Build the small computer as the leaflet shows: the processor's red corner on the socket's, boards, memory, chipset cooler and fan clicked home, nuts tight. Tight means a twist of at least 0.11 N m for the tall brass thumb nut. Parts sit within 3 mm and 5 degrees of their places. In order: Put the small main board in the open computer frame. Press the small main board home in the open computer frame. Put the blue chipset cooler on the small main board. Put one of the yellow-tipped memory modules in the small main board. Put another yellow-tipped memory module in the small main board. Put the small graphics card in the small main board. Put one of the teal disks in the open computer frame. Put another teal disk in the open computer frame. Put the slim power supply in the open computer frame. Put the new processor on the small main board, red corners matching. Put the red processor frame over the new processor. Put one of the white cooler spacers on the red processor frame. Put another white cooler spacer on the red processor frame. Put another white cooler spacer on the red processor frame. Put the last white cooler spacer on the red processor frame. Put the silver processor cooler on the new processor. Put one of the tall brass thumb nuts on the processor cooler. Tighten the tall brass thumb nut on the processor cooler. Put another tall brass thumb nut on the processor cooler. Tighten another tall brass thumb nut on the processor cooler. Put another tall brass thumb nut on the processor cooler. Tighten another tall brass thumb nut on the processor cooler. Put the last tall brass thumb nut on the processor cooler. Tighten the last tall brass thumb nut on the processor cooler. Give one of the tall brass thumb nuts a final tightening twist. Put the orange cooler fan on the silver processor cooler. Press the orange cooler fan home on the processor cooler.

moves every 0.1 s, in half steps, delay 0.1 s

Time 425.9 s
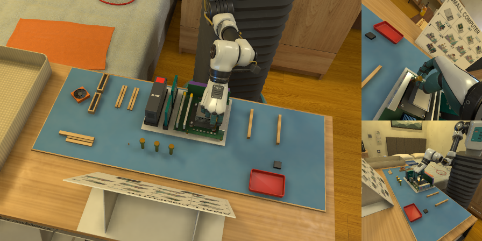C556 R545752421500600500501500400017t514530624i524563626m506563625r490542556l478541551e546726521

R503496501500388500500m500502500r500500503l500500502
R503496503499390498500t500499500r500499504l501499503
R503496503499390498500r500499507l502498504
R502496504501388497500l501499505
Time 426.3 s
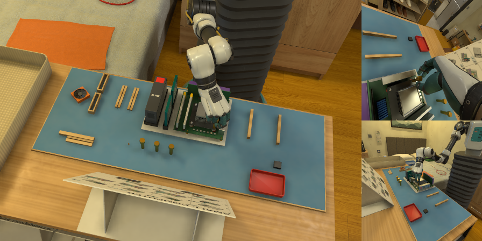C556 R545752421499600500571501429020t514529624i524565625m506564625r490541561l478540554e531721513

R503496501501390497500m501500500r500499505
R503494501501394497500r500500502l500500503
R503494501499406498500r500500502
R503494501499420498500r500500501
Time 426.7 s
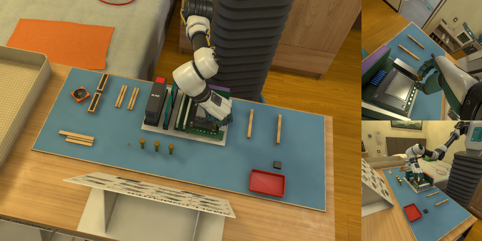C556 R545752421500600500600500494020t514529624i524565625m507564625r490540565l479539559e530707497

R502496504500430500500l500500501
R502494506500454500500
R502494506500480500500
hold
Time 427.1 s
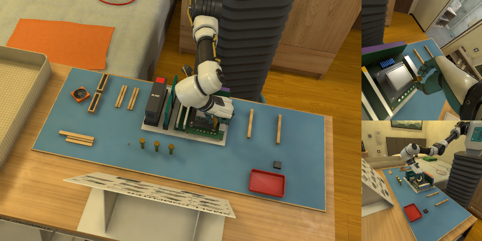C556 R545752421500600500596500528020t514529624i524565625m507564625r490540566l478539559e534696488

hold
hold
Rt501504500i500497500m500497500
R503496501500504500500t501505500i500495500m500495500
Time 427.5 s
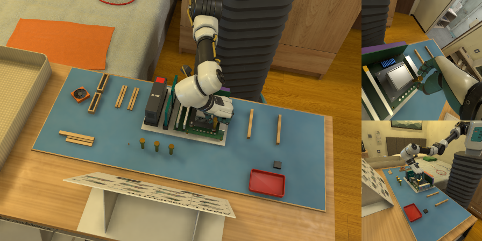C556 R545751421500600500596500528019t515530624i524564625m507564625r490540566l478539559e534696488

hold
R502496504500506500500t500499500i500495500m500495500
Rt500499500i500499500m500497500
R502496504501510502500t500507498i499498499m499498499
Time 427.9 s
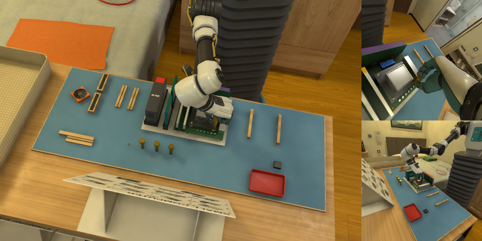C556 R545751421500600500597500525014t515531625i524560626m507559626r490540566l478539559e534697489

R501498502501534502500t501513496i499495498m499496497r500500497l501500497
R502498504500558500500
R502496504499574498500t501510497m500496498r500500497
R502496504500590500500t502511497i498494498m500495498r500500497l501501498
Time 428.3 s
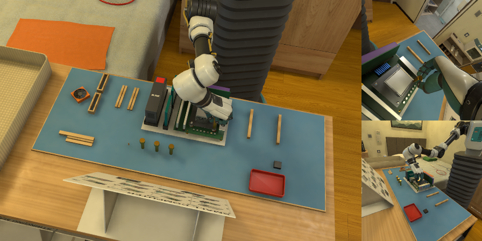C556 R545752421500600501600500490010t514534624i524559625m506559625r490540563l479539557e530708498

R503496503498604501500t503512497i498493498m500494498l501501498
R504496505498612501500t503513496i498492497m500493497r500500497l500500498
R503496503500612500500r500500497l500500498
R503496503500614500500t503514495l500500498
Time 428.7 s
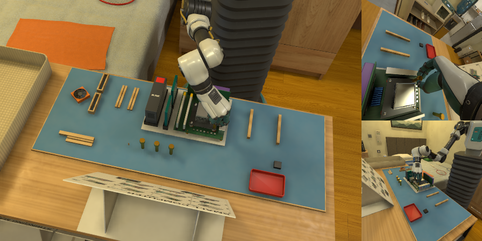C556 R545751421500600501565500424010t514534624i524559625m506559625r490540560l479540554e531722514

R503496503500614500500r500501497l500501498
R503496503498614501500
R503496501501614502500
R503496501501614502500r500501499l500501499
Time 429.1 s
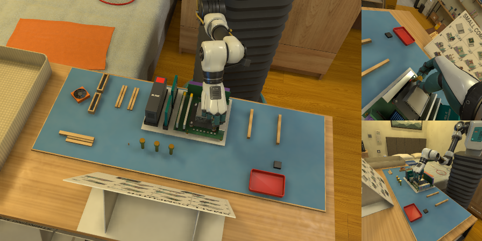C556 R545752422501600500491500400010t514535624i524560625m506559625r490541557l479541552e548726522

R503496501501606502500
R503496501502570504500
Rr499501499
R503494501501506502500
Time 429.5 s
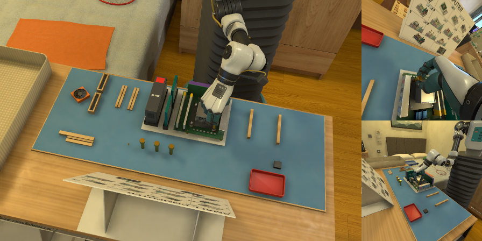C556 R545752422500600500443500418010t514534624i524559625m506559625r490542556l478542551e558723519

hold
hold
R503496501500484500500t501507498i499496499m500497499
R501496502500464500500t500501500i500500501m500499500
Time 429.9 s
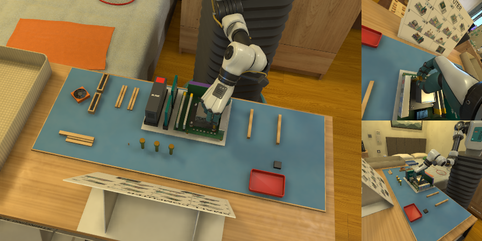C556 R545752421500600500446500416010t514534624i523559625m506559625r490542556l478542551e558723520

R501496502500432500500t500498500i500502500m500502500
R501498502500408500500t500497500i500504500m500504500
R501498502500394500500i500503499
R502496504499390498500
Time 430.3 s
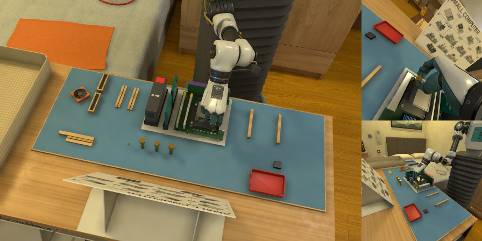C556 R545752421500600501501501400017t514531624i524563625m506562625r490542556l478542551e546726521

R502496504499390498500t500499500i500501500m500502500r500500503l500499501
R502496504499390498500m500502500r500499504l501497503
R503496501499392498500t501499500i500501500r501497504l501498505
R503498501502390499500i500501500r500499505l500499503
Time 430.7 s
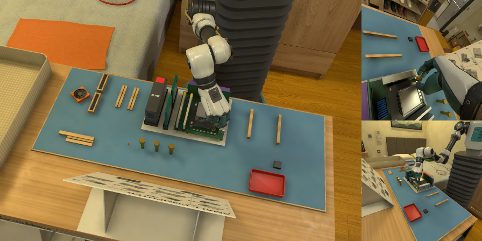C556 R545752421499600500571500429019t514530624i524564625m506564625r490541560l479539554e531721513

R503496501502390499500l500500502
R502496504501394497500r500500504l500500502
R502494504501408497500r500500502
R502494504502422499500r500500502l501500502
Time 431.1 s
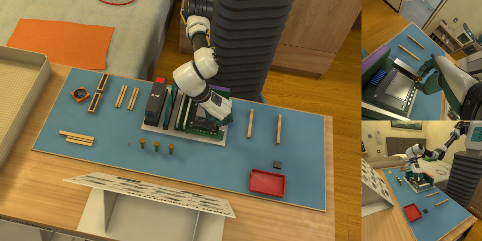C556 R545752421500600500600500495020t515529624i524565625m506564625r490540564l478539557e530707497

R502494504500432500500
R502496504500452500500r500500501l500500502
hold
Rl500500501
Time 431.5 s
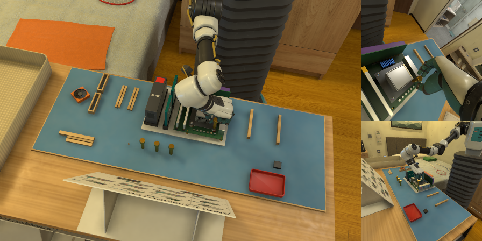C556 R545752421500600500596500528020t515529624i524565625m506564625r490540566l478539559e535695488

hold
hold
hold
R503496503500502500500t500502500i500497500m500497500
R503496503500504500500t500504500i500496500m500496500
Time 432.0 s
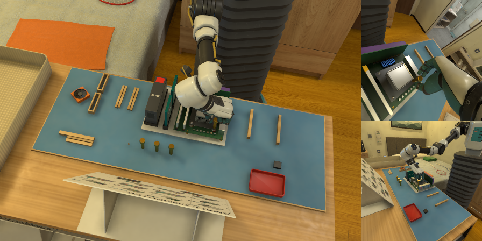C556 R545752421500600500596500528020t515529624i524565625m506564625r490540566l478539560e534696488

R502496504500504500500i500496500m500496500
R502496504500504500500t500503500i500496500m500496500
R502496504500506500500t500498500i500496500m500496500
R502496504498510501500i500495500m500501500
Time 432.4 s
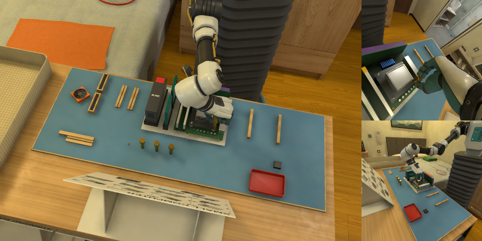C556 R545752421500600501597500525013t515532624i524560625m506560625r490540566l478539560e534697489

R501496502498532501500t500506498i499499499m500499499
R499498503500558500500t501512497i499496498m500496498r500500497l501500498
R500498504500576500500t502517495i498494497m499493497
R502496504500590500500t502513496i498492497m499493497r500500497l501501497
